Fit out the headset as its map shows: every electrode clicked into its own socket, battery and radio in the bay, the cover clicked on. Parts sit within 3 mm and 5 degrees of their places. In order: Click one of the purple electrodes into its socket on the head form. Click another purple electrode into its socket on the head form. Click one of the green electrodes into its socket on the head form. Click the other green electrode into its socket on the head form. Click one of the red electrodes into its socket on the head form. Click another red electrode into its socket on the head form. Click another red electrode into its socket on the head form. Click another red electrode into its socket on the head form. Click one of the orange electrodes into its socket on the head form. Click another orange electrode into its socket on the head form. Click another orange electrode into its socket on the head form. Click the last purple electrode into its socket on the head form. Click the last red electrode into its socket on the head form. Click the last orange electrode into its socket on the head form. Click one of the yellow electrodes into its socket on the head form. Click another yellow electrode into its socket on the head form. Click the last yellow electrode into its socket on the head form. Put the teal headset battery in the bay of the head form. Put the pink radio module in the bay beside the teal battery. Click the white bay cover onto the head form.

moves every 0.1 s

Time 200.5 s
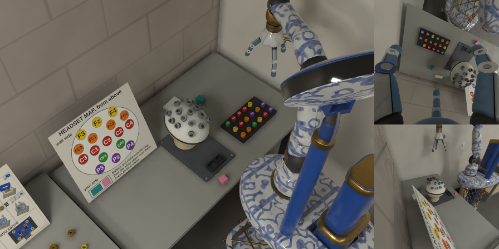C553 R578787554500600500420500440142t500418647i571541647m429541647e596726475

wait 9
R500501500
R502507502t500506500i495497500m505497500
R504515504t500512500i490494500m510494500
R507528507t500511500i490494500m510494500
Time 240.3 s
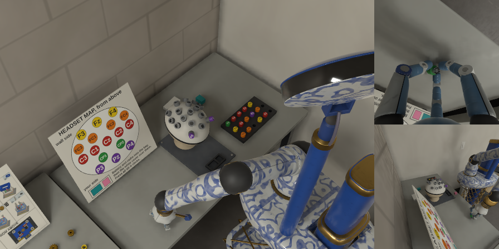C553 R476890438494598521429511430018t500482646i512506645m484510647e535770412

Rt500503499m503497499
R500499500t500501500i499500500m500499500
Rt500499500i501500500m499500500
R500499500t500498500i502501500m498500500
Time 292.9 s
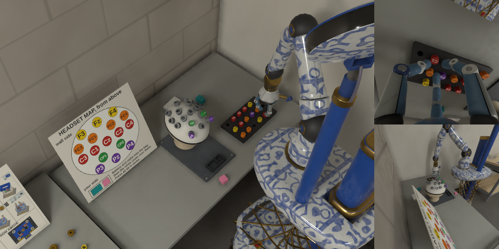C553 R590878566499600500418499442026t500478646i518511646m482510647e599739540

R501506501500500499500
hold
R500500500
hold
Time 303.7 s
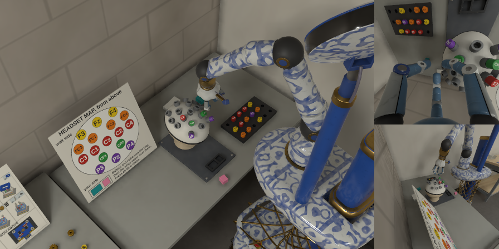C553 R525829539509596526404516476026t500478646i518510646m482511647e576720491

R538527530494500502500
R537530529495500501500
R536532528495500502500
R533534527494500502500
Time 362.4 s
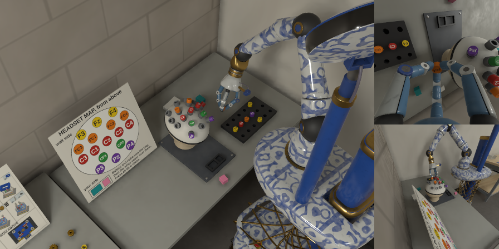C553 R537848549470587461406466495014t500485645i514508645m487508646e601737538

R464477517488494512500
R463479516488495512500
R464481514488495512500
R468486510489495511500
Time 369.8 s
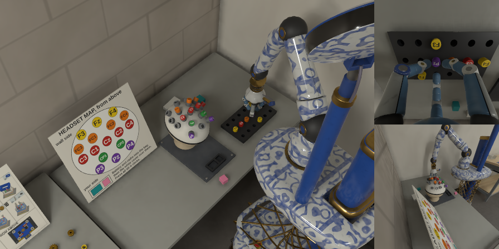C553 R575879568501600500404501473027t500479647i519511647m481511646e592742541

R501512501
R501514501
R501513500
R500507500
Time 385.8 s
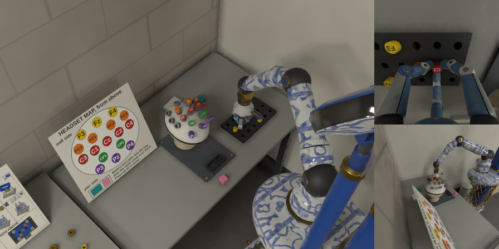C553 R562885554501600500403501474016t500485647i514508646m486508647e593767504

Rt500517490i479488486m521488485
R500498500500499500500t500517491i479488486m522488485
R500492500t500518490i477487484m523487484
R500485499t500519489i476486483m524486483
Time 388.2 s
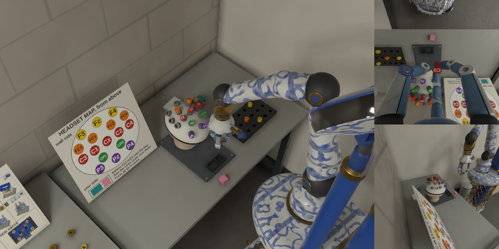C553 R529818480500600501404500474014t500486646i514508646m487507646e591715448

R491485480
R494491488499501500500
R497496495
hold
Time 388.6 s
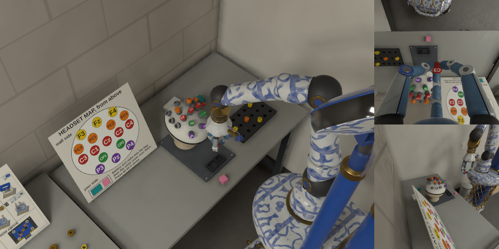C553 R527815476500600500403500474014t500486646i514508646m487507646e591714444

hold
hold
B501500500
B506500500
B513501500
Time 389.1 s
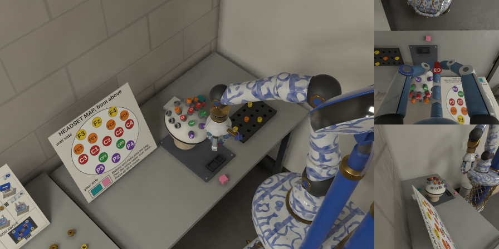C553 R526815477500600500403500474014t500486646i514508646m487507646e591714445

B519501500
B525501500
B531502500
B535502500
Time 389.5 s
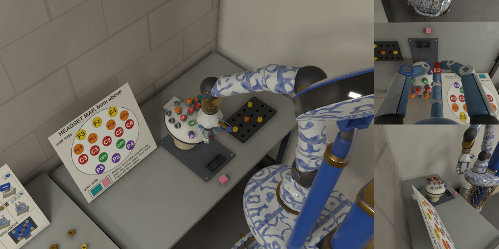C553 R520815485500600500403500474014t500486646i514508646m487507646e584714453

B539502500
B542502500
B543503499
B544503499
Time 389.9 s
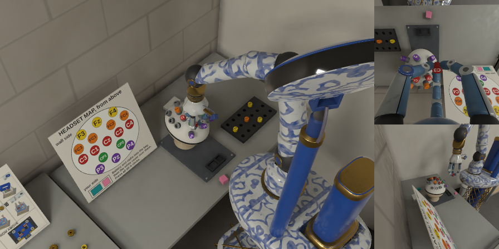C553 R506815500500600500403500475014t500486646i514508646m487507646e572714467

B544502500
B542502500
B539502500
B535502500
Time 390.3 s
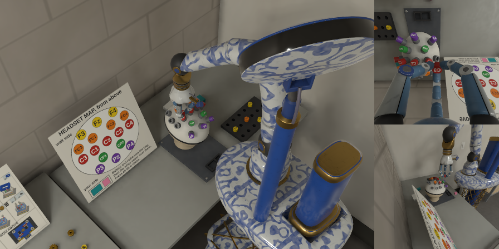C553 R494815514500600500403500475014t500486646i514508646m487507646e560714481

B531502500
B526502500
B520501500
B513501500
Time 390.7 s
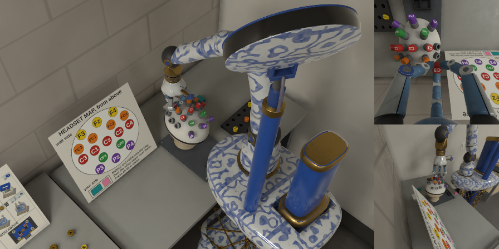C553 R488815522500600500403500475014t500486646i514508646m487507646e552714490

Ri475485482m525487482 B506500500
hold
hold
hold
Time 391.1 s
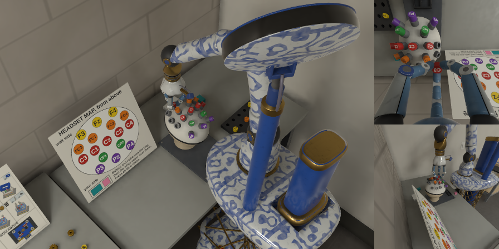C553 R487815523500600500403500475014t500486646i514508646m487508646e551714491

R499497499502500499500
R500495498505500497500
R499499494509500493500
R497505491512500491500
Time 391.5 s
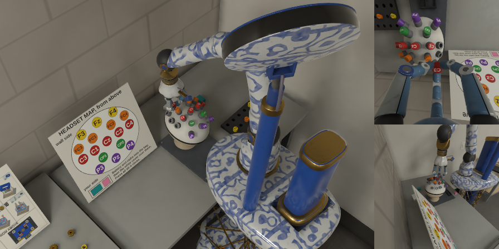C553 R487815521507599510404510475014t500486646i514508646m487508646e550714489

R496511489514499490500
R497514487516499489500
R497517487516500489500
R496519487516500489500
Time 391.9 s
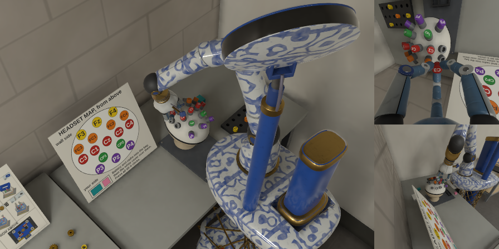C553 R486821517523592532407531479014t500486646i514507646m487508646e540717492

R496520486516500489500
R496520486516499489500
R496521487516499489500t501519490i474487482m524486483
R497522488516500489500
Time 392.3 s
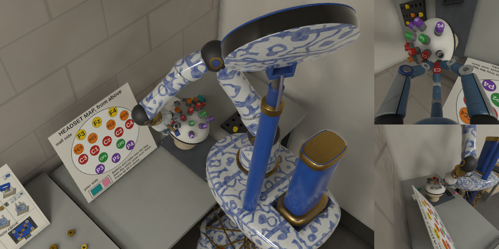C553 R484830512537576553414550489014t500486646i514508646m487508646e522726493

R498520492514500491500
R500518496512499492500
R503513500508499495500
R504509504504500498500
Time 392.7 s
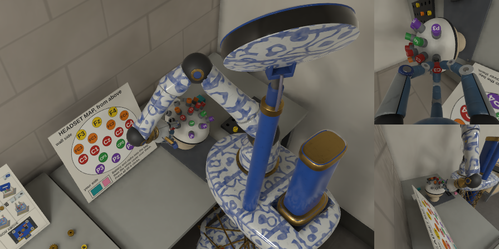C553 R484836511544563564420559497014t500486646i514508646m487508646e508736491

hold
R502501501
R501500500
hold
hold
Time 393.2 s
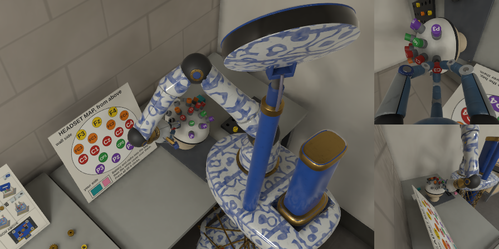C553 R485837511544563564420559497014t500486646i514508646m487508646e508737491

R500500500
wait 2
R500500501
R500500502
R501501504
R502502504
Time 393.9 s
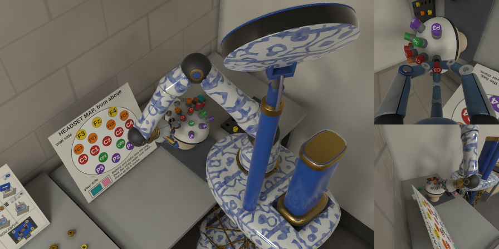C553 R485837512544563564420559497014t500486646i514508646m487508646e508737491

R502503503
R502503503t501519489m523485483
R503503504
R503503504
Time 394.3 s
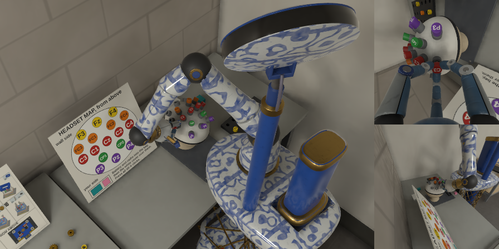C553 R486838514544563564420559497014t500486646i514508646m487507646e507737492

R502503504
R502503503
R503503504
R503503504
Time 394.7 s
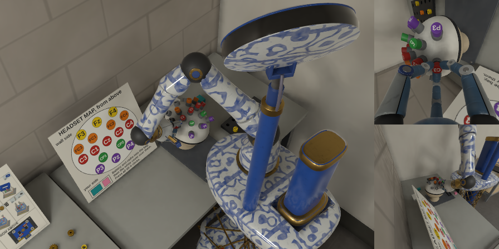C553 R487840515544563564420559497014t500486646i514508646m487507646e507738493

R503503504t501519490
R504504505
R504506507
R505507508t501519489m524486483
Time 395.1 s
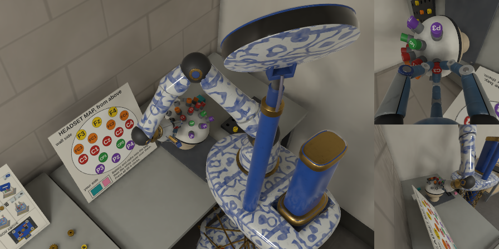C553 R487840516544563564420559497014t500486646i513507645m487507646e507738493

R500500501i476487484
hold
hold
hold
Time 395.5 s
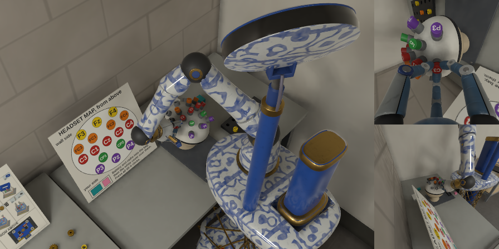C553 R487840515544563564420559497014t500486646i514508645m487507646e507738493

hold
hold
R500499501
R500498500
hold
hold
R500500500
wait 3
R500499500t500512494i484491491m515491491
R499498499500501501500t500502499i497498499m503498499
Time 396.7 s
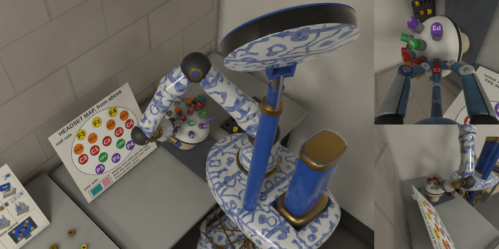C553 R487840515544563564420559497014t500486646i514508646m487507646e507738493

Rt500499500i501500500m499500500
R499498499501501501500t500499500i501501500m499500500
R496495495t500498499i501501499m499501499
R495490491t500498499i501501499m498501499
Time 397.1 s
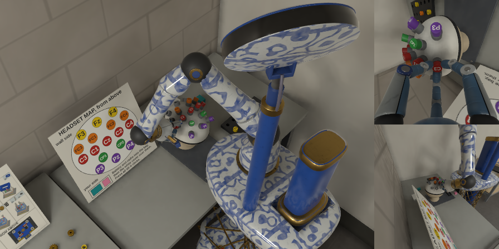C553 R487839514544563564419558499019t500483646i517509646m485508646e507737492

R499482491497500502500t500497500
R508475495494500504500t500497501m497502501
R523471505491500506500t500497501i501501501
R535472514489500506500i501501501
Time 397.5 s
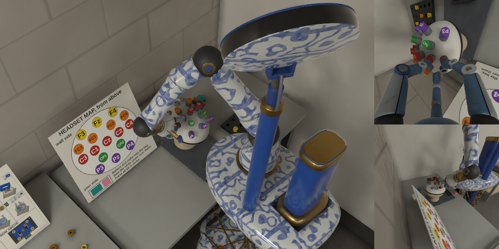C553 R490829513540570559416553494024t500480646i517510646m483510646e520727491

R543478521489500507500m499501500
R546486525489500507500
R547495528488500507500i501500500
R546503529488500507500
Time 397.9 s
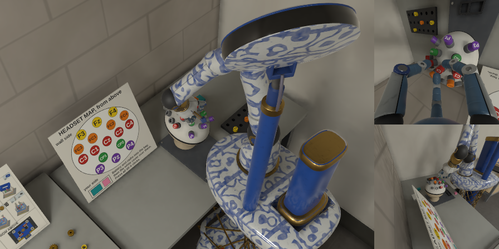C553 R510824523531583546410542485027t500479646i518511647m482511646e547714484

R544511529489500507500
R543517528490500507500
R541522527491500507500
R539526527491500506500
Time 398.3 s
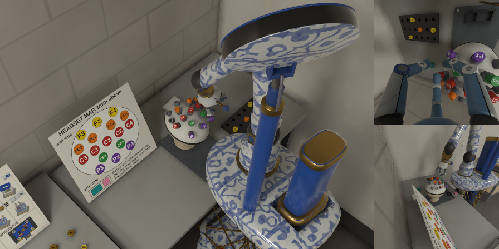C553 R529831535521592532407529479027t500479646i519510647m482511646e557712481

R537530526491500505500
R536533525492500505500
R535535524492500505500
R534536524492500505500
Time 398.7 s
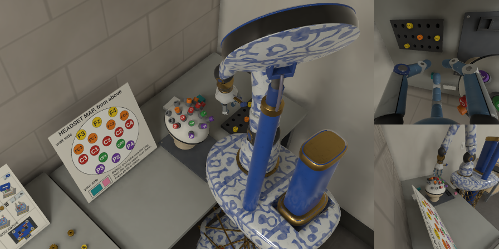C553 R543844544514597520405519476027t500479646i519511647m482511646e557715497

R533538524493500505500
R532539522494500505500
R532540521494499504500
R531540520493499504500
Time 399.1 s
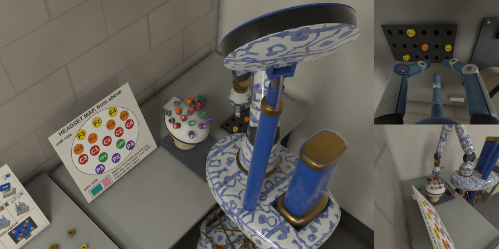C553 R559863555505600508404507474027t500479646i519511647m482511646e566726520

R527537516494500504500
R521532513496500503500
R512524507498500502500
R505516503499500501500
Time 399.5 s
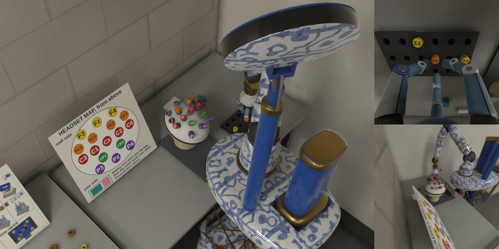C553 R568877560500600500404500473027t500479646i519511647m482511646e578738533

R501508501
hold
hold
hold
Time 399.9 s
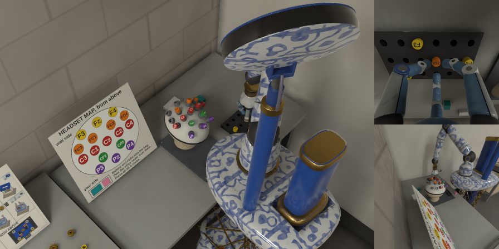C553 R569879560500600500404500473027t500479646i519511647m482511646e578740534

hold
R500506500
R500513501
R500515501
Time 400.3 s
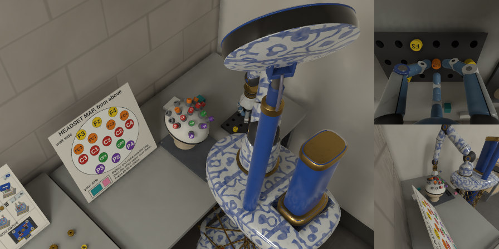C553 R568883561500600500404500473027t500479646i519511647m482511646e577742536

R500514500
R500508500
hold
hold
Rt500503500i497499500m502499500
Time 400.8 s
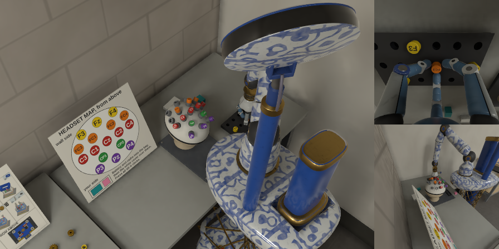C553 R568886561500600500404500473027t500479646i519511647m482511646e576745539

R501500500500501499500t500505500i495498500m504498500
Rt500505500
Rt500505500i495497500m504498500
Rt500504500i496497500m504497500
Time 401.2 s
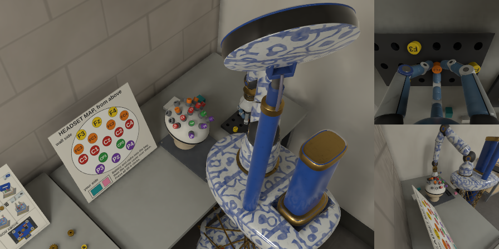C553 R569886561501600500403501474018t500484647i515509647m485509647e575745539

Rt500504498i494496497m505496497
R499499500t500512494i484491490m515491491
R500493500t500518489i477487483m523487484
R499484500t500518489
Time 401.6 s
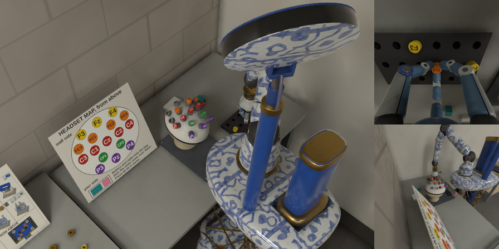C553 R569883561501600500403501474015t500485646i513508646m486508646e575744538

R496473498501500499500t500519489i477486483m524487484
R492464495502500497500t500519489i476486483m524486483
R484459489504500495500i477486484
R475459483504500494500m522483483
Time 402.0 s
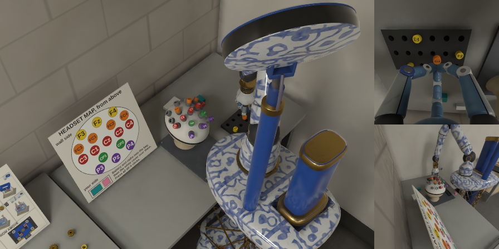C553 R564867557506600505404507474000t500493642i505503641m494503641e570732527

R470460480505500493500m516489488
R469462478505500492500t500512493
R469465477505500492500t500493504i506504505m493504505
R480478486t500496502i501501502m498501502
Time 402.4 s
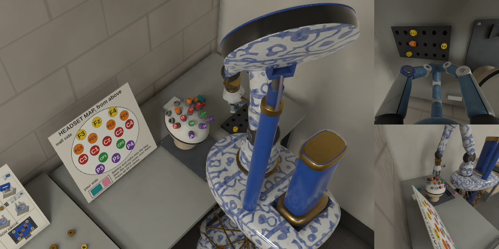C553 R551851549517598513405520475002t500490644i507504643m492504643e556719507

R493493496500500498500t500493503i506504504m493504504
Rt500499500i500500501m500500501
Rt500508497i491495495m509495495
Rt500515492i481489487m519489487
